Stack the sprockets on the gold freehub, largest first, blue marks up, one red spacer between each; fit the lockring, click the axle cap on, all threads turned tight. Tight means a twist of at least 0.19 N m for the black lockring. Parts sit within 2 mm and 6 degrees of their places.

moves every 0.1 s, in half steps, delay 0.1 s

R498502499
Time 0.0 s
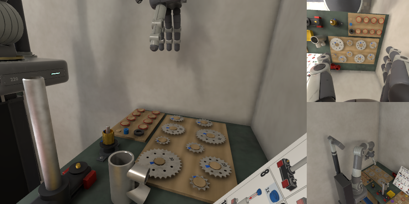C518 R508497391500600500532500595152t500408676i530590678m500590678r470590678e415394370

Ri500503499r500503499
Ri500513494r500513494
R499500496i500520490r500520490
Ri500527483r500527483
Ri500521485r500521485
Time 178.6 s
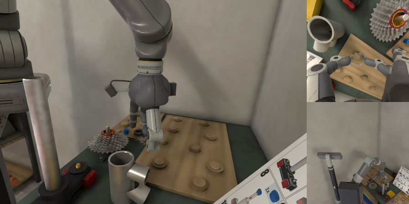C518 R496557344500600499476501597036t500469658i530604673m500528660r470601673e421420347

R408476549502470501500
R412484546501472503500
R418496543501472503500
R441518530502470501500
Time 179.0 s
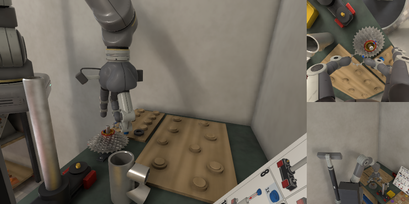C518 R476552355500600499455501589036t500469658i530604673m500528660r470601673e405411358

R467538516502474501500e517508477
R486540506502484501500
R496530500
R497514501
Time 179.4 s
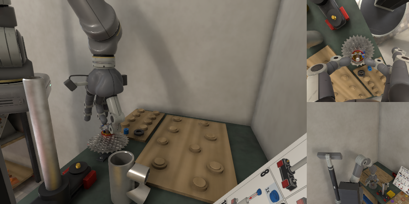C518 R467558359500600500439500580036t500469658i530604673m500528660r470601673e404411358

hold
hold
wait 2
R499500497
hold
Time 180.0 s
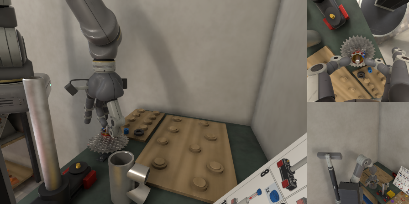C518 R467560359500600500439500580036t500469658i530604673m500528660r470601673e406411357

R497500496
hold
hold
hold
R496502498506500494500
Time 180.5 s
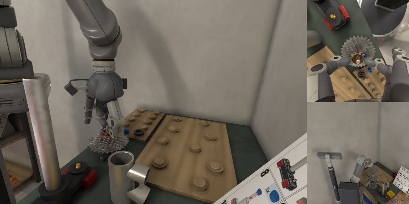C518 R467560359500600500439500580036t500469658i530604673m500528660r470601673e406411357

R495504497513498489500
R493504496
R496504498501500498500
R501504503
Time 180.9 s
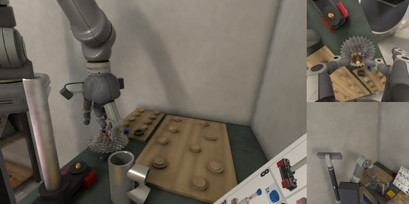C518 R467560359505600505439499579036t500469658i530604673m500528660r470601673e403411355

R501502503496500503500
R500502500494500506500
R500502500496500507500
R498502499497500505500
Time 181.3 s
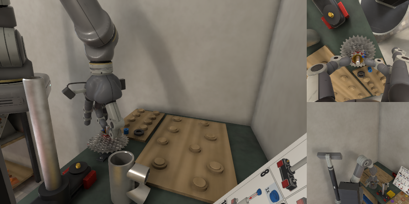C518 R467561359502600503439499579036t500469658i530604673m500528660r470601673e405412356

R498504499496500503500
hold
R496502498499500502500
hold
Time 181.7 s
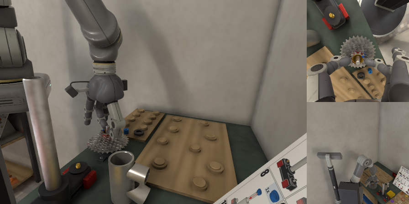C518 R467561359500600500439499579036t500469658i530604673m500528659r470601673e407412356

hold
R498500499498500499500
R497500501
R497500501498500499500
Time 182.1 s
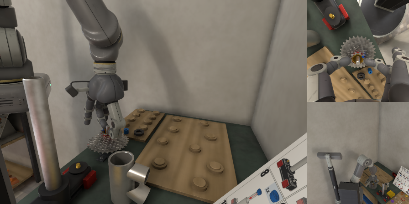C518 R467561359499600500439499579036t500469658i530604673m500528660r470601673e407412356

R497502501
hold
R498502499
R499502497
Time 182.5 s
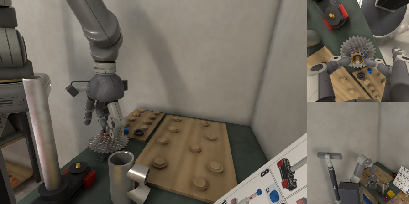C518 R467561359499600499439500579036t500469658i530604673m500528660r470601673e407412357

R497502496
hold
R496502498
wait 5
R495500497507500490500
R493496496514500482500
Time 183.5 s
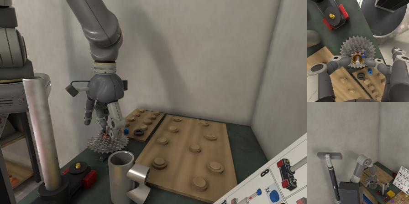C518 R467561359500600500439500579036t500469658i530604673m500528660r470601673e407412357

R494498494
R499502497501500498500
R502504501498500504500
R501502503498500504500
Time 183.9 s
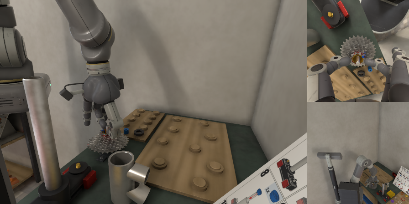C518 R467561359506600504439500579036t500469658i530604673m500528660r470601673e403411356

R500502500495500504500
R498502499494500506500
R498504499495500504500
R498504499498500504500
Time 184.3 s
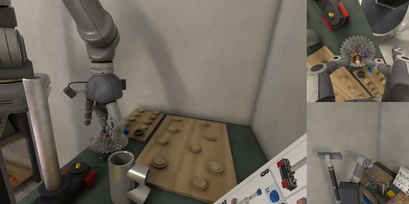C518 R467561359502600501439500579036t500469658i530604673m500528660r470601673e405412356

hold
hold
hold
R496500498498500499500
hold
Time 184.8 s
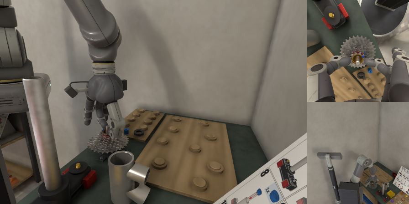C518 R467561359500600501439500579036t500469658i530604673m500528659r470601673e407412356

R496502500
hold
R497502501
hold
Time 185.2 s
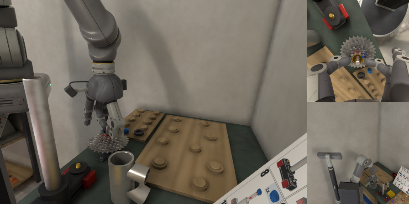C518 R467561359501600500439501579036t500469658i530604673m500528660r470601673e406412357

R498502499
hold
hold
R496500498
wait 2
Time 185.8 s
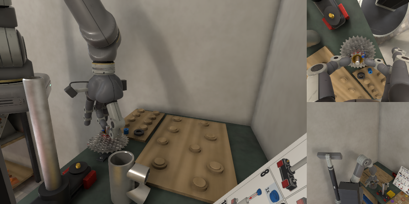C518 R467561359501600500439501579036t500469658i530604673m500528660r470601673e406412357

R498502499
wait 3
Rt500502499m500498499
Rt500499500m500499500
Rt500498500m500502500
Rt500497500m500503500
Rt500496500m500505500
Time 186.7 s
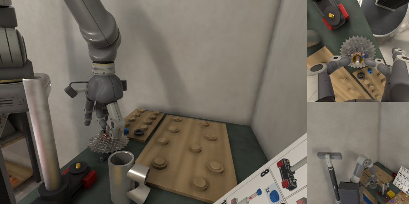C518 R467561359501600500439501579037t500468658i530604673m500528660r470601673e407412357

Ri500508495r500509495
Ri500513491m500503500r500515491
Ri500516488r500516490
R498498499r500513490
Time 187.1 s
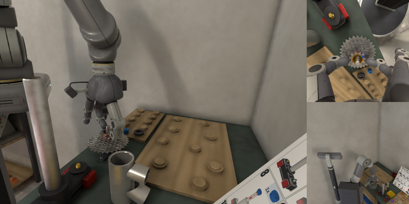C518 R467561359501600500439501579045t500465658i530613667m500533660r470612667e407412357

R498492499i500508493r500509492
R496486498i500505496r500506495
R496480498r500504497
R497482501
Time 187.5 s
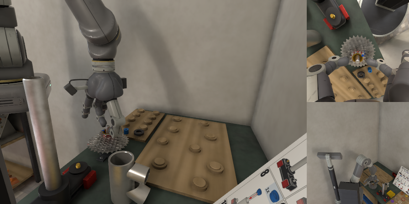C518 R467559359501600500439501579046t500464658i530624658m500533660r470623658e405411358

hold
hold
hold
R503486504i500500499
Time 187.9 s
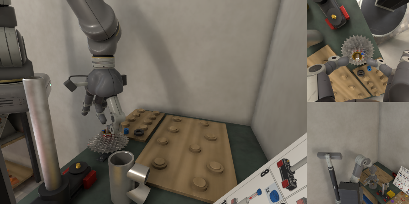C518 R467557359501600500439501579046t500464658i530624657m500533660r470624657e403410359

R507472508501502498500t500502500m500498500
R511478513498516499500t500500501i500499500m500497499r500499501
R512492516500530500500t500501500i500501499m500498500r500501500
R515498515502534501500t500501500
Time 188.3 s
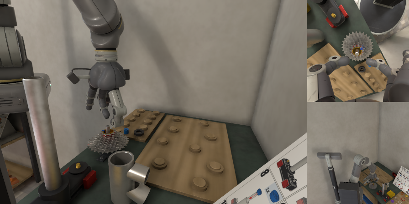C518 R469553362501600499446501584043t500465658i530623658m500531660r470624658e401409363

R515500515500536500500
R514502516500536500500
R513504518501536498500
R512506516501536498500
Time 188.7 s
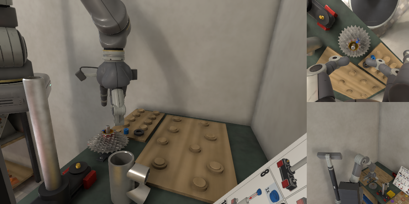C518 R473553366501600499471501596042t500466658i530624657m500531660r470624658e404410363

R512506516502534501500
R513506514502534501500
R513508514500536500500
R512508516500536500500
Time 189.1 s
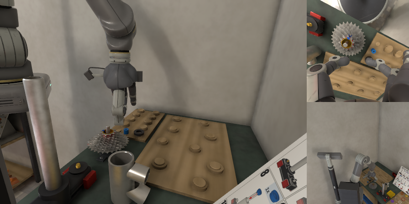C518 R476555369500600500499500600042t500466658i530624657m500531660r470624658e408411363

R512508516501536498500
R513510514501536498500
R510510515500534500500
R512510516500534500500
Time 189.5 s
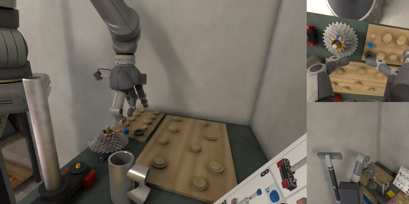C518 R480556373500600500527500596042t500466658i530624657m500531660r470624658e412412364

R513510514500536500500
R511512513500536500500
R510512515501536498500
R512512516501534498500
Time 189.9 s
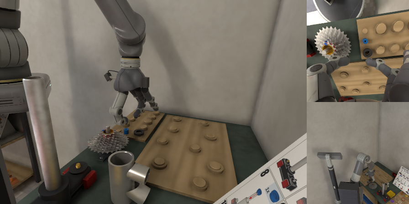C518 R483559376500600499552501585042t500466658i530624657m500531660r470624658e417414365

R511512513500534500500
R511512513500536500500
R511512513501536498500
R511514513501536498500e531514501
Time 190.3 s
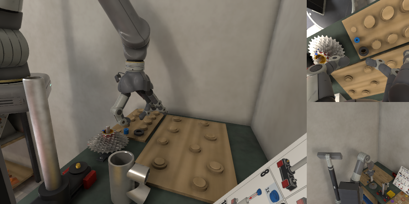C518 R486561379500600499574500568042t500466658i530624657m500531660r470624658e421415367

R511516513500534500500e533516502
R510516510500534500500e531516510
R508518511500534500500
R503522506501530498500
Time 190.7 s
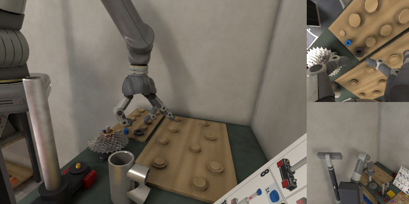C518 R489565382500600499589501545042t500466658i530624657m500531660r470624658e426418368

R501524503501522498500
R499516502500512500500
R500504500
hold
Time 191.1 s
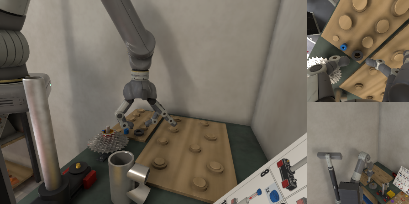C518 R489569383500600500595501532042t500466658i530624657m500531660r470624658e430420370

hold
R498514499
R498526499
R496526498
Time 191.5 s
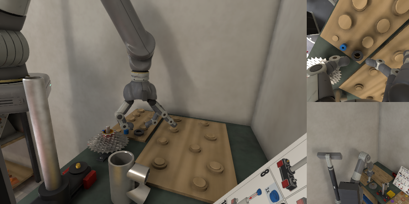C518 R489570383500600500595500532042t500466658i530624657m500531660r470624658e431420370

R498518499
R497510501
R498506499
hold
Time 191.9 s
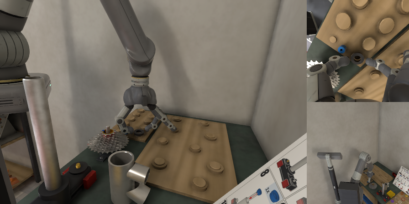C518 R489574383500600500595501532042t500466658i530624657m500531660r470624658e434422370

hold
Rt500505500m500496500
Rt500508500m500493500
Rt500503499i500499502m500497499r500499500
Rt500502499i500501500m500498500r500501499
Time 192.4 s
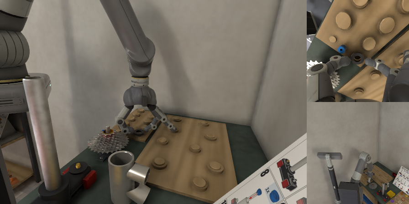C518 R489574383500600500595500532035t500469658i530624657m500528660r470624658e434422370

Rt500503500m500495501
Rm500496500
Rt500499500m500499500
Rt500501498i500498502m500497498r500501499
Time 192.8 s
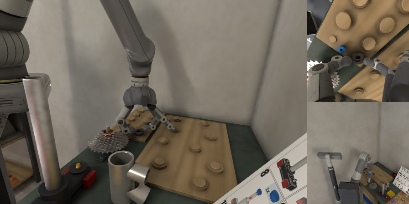C518 R489574383500600500595500532031t500471659i530625657m500525661r470622659e434422370

Rt500502498i500494505m500495497r500496503
R498500499i500491507m500496498r500493506
R498498499t500504499i500492507m500495499r500493505
R498492499i500492506r500496503
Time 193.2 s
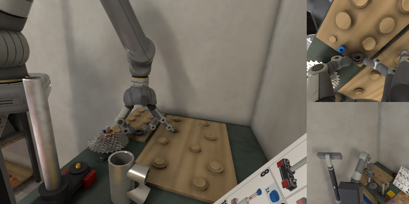C518 R489574383500600500595500532031t500471658i530619662m500525660r470617664e434422370

R498486499i500492506m500495498r500497502
R495476497r500495504
R490464493502496501500i500495503
R481452481502490501500
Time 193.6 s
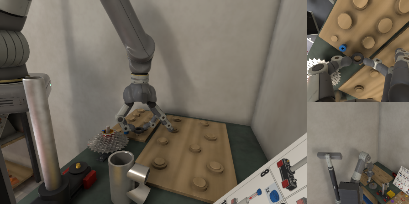C518 R489570383500600499595500532031t500471658i530610669m500525660r470612668e431420370

R470442466500486500500i500498501r500501499
R460440456500484500500i500497502
R452440450500484500500
R446446444500484500500i500497501r500498501
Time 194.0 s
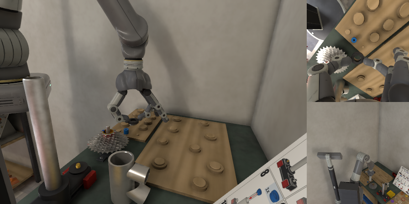C518 R483558376500600500591500541031t500471658i530606671m500525660r470610669e417414368

R443456440501484503500i500499500r500496502
R447478442501482503500i500499500r500496503
R453500448499482502500i500497501r500496502
R467524464499486502500
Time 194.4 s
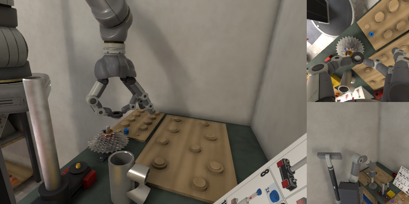C518 R472549364500600500585500553031t500471658i530603672m500525660r470607670e401408370

R484538483500488500500i500498501r500499500
R494536494500492500500r500497501
R496524498
R498512499
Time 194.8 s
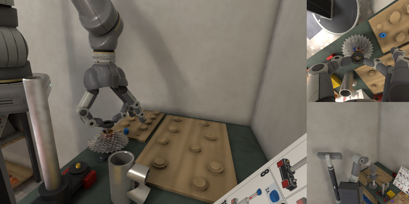C518 R467555359500600500579500561031t500471658i530600673m500525660r470603672e403409368

hold
hold
hold
hold
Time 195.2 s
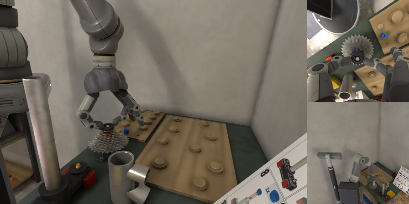C518 R468556359500600500579500561031t500471658i530600674m500525660r470601673e405410367

hold
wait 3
R498504499
R499506497498500499500
R497506496
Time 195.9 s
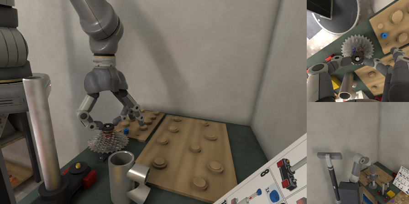C518 R468557359500600500580500561031t500471658i530600674m500525660r470601673e405410367

R497506496
R499506497
R498504499m500494498r500499501
hold
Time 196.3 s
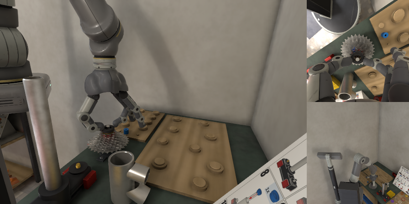C518 R468558359500600499579500561028t500473657i530600674m500524660r470601673e406410366

hold
hold
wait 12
R495502497502522501500
R495504497502542501500
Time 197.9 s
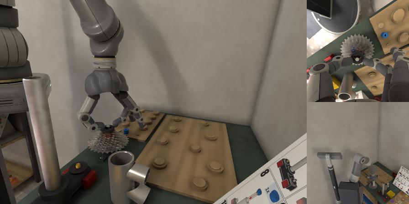C518 R468558359500600499581500559026t500474657i530600674m500524660r470600674e406410366

R495502497500534500500
hold
hold
R498500499
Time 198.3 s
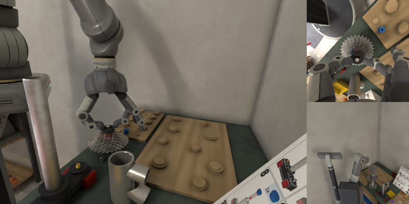C518 R468558359500600500591500543026t500474657i530600674m500524660r470600674e406410367

hold
R496502498t500501500m500495498
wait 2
Rt500501500
Rt500498504i500502499m500500503r500502498
Rt500483515i500509495m500517515r500510494
Rt500458522i500516490m500545521r500516490
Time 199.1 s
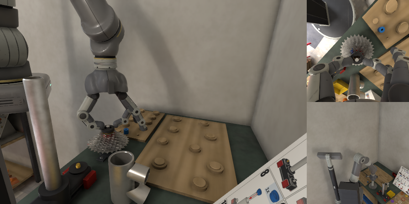C518 R468558359500600500590500543025t500475657i530601673m500523660r470600674e406410367

Rt500441519i500516489m500560513r500519487
Rt500439514i500515489m500543503r500516488
Rt500442508i500510492
Rt500442504i500506495m500510498
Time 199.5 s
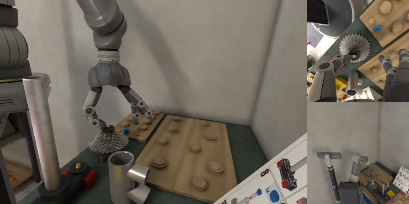C518 R470553360500600499590500543088t500469674i530619662m500580680r470620661e404409369

Rt500433498
Rt500428494
Rt500420488
Rt500420487
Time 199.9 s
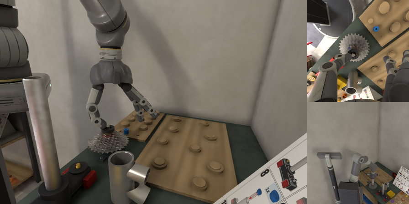C518 R471552360499600498591502542099t500468678i530624657m500590678r470624657e404409369

R469548490504496497500t500436493m500496500
R496512495504478493500t500500496m500488500
R497498501504454493500t500518503
R498500499504428497500t500517503m500490499
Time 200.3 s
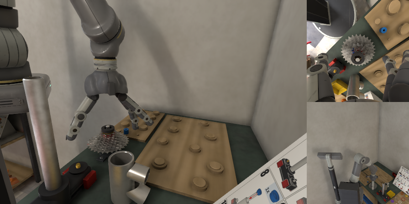C518 R467558359499600500587501549152t500403673i530625657m500584679r470625657e407410366

R499502497503408499500t500516501m500490499
R498502499501400498500t500512501m500489500
R496502498500398500500t500509500m500488500
R496502498500398500500t500506500m500488500
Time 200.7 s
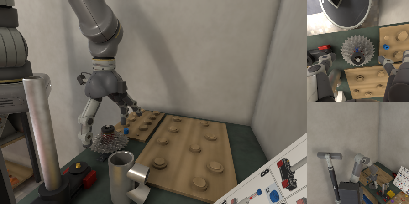C518 R467558359500600502540498592123t500424676i530625657m500570678r470625657e406410364

R496502498500402500500t500506500m500488500
R496502498500422500500t500507500m500488500
R495504497500444500500t500509500m500488500
R487514495500470500500t500510500m500488500
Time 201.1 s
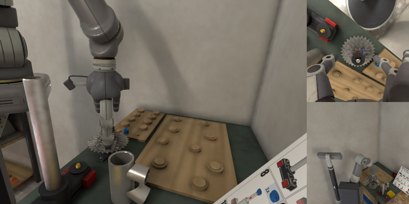C518 R467559359499600501470499595101t500431676i530625657m500555678r470625657e406411361

R478522495t500510500m500488500
R482516495t500510500m500488500
Rt500510500m500489500
Rt500509500m500501500
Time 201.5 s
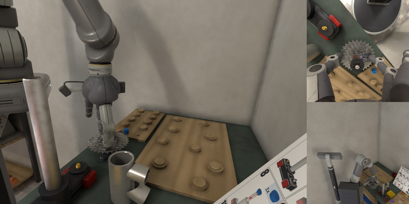C518 R464562358498600501457498590076t500442676i530625657m500541678r470625657e407411360

Rt500511500m500502500
Rt500511500
Rt500512500
Rt500500499m500498500
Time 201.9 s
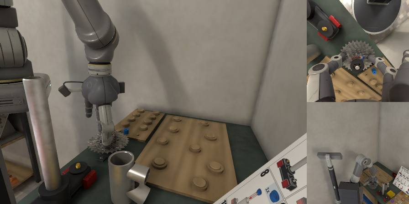C518 R464562358498600501457499590065t500453676i530625657m500542678r470625657e407411360

Rt500501499i500498502m500492499r500498502
Rt500502499i500493506m500489498r500493506
Rt500504499i500493506m500491498
Rt500506500i500492506m500492499r500493506
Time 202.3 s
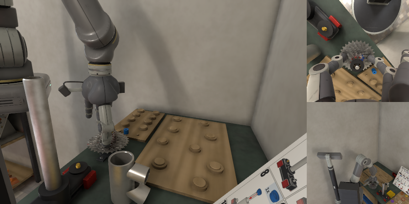C518 R464562358498600501457499590061t500455676i530621660m500539678r470621660e407411360

Ri500493505r500493505
Ri500493505r500495503
Rt500504499i500494504
Ri500495503r500496503
